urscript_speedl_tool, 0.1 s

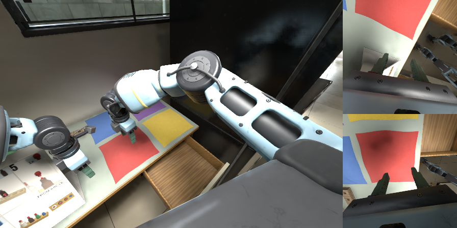R -198 466 360, 0 100 0, 78 0 -63, 60. L -317 465 213, 1 100 0, 78 -1 -63, 61. Base. Head -22 42. Camera 1418, 0 67 74, 100 0 0

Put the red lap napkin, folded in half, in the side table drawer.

speedl(in_tool([0.000, 0.000, 0.000, 0.00, 0.00, 0.00]), a=5) # right
rq_move(115) # right
speedl(in_tool([0.000, 0.000, 0.000, 0.00, 0.00, 0.00]), a=5) # left
rq_move(114) # left
set_base([0.197, 0.066, -0.41])
set_head([0.00, 0.00])
